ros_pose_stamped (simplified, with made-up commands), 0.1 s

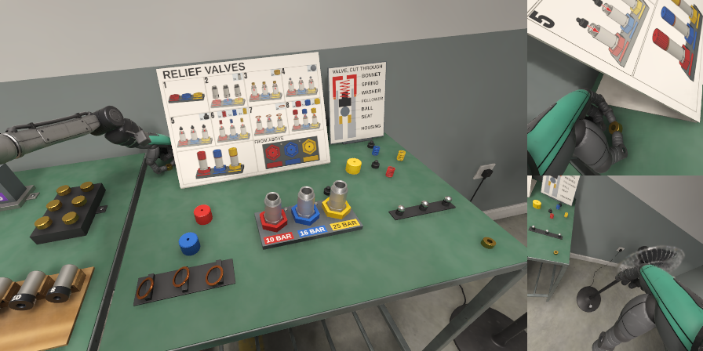R 327 -498 357, 0 1 -100, 100 1 0, 96, tips 15 -12 123, 21 106 124, 4 106 125, -13 107 122, -28 104 102. L 631 492 0, 0 0 -100, -96 27 0, 6, tips 18 -31 106, 18 -61 108, 6 -44 69, -10 -40 61, -21 -40 55. Base. Head 18 30. Camera 153 27 432, 74 26 -62, 30 -95 -5
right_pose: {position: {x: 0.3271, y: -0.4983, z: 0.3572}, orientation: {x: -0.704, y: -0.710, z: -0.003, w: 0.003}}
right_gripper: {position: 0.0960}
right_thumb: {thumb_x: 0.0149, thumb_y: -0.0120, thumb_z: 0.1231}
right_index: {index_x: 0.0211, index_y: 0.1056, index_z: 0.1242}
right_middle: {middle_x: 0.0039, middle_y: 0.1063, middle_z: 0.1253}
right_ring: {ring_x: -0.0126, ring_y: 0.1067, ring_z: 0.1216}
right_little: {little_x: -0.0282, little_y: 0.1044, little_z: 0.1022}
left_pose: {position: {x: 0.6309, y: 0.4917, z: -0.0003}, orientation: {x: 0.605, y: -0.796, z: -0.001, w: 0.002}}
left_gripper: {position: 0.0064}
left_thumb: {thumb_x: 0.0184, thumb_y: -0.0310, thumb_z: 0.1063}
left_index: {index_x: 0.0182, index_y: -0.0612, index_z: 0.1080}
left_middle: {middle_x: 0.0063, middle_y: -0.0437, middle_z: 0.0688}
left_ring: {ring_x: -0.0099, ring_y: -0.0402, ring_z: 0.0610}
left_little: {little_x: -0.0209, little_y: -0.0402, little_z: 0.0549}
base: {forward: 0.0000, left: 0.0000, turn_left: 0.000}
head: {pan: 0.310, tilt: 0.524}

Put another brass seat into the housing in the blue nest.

right_pose: {position: {x: 0.3272, y: -0.4984, z: 0.3571}, orientation: {x: -0.704, y: -0.710, z: -0.003, w: 0.003}}
left_pose: {position: {x: 0.6309, y: 0.4917, z: -0.0005}, orientation: {x: 0.605, y: -0.796, z: -0.001, w: 0.002}}
left_gripper: {position: 0.0000}
left_thumb: {thumb_x: 0.0184, thumb_y: -0.0325, thumb_z: 0.1050}
left_index: {index_x: 0.0191, index_y: -0.0557, index_z: 0.1056}
left_middle: {middle_x: 0.0063, middle_y: -0.0437, middle_z: 0.0658}
left_ring: {ring_x: -0.0099, ring_y: -0.0412, ring_z: 0.0580}
left_little: {little_x: -0.0210, little_y: -0.0397, little_z: 0.0536}
base: {forward: -0.0001, left: -0.0002, turn_left: 0.000}
